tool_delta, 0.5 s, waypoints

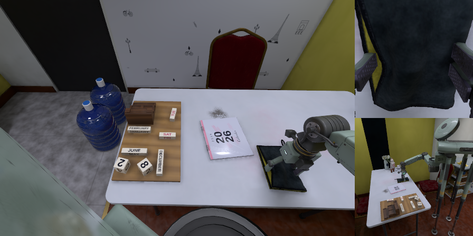R 389 588 263, 1 100 0, 100 -1 -2, 90. Base. Head 33 49. Camera 1326, 0 75 66, 100 0 0

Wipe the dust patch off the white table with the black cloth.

R500500498501500500481 B500500500 E501500
